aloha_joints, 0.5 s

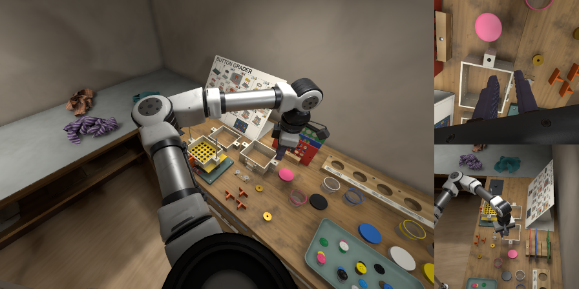R joints -41 99 82 116 78 94 21, 649 -136 150, -1 0 -100, -99 13 1, 22. Torso joints 602. Base. Head 10 47. Camera 248 14 593, 67 11 -73, 17 -99 0
[-0.709, 1.730, 1.425, 2.023, 1.358, 1.633, 0.371, 0.20, 0.602, 0.000, 0.000, 0.000, 0.169, 0.822]

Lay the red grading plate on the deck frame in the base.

[-0.321, 1.746, 1.464, 1.608, 1.390, 1.667, 0.763, 0.20, 0.602, 0.000, 0.000, 0.000, 0.172, 0.821]
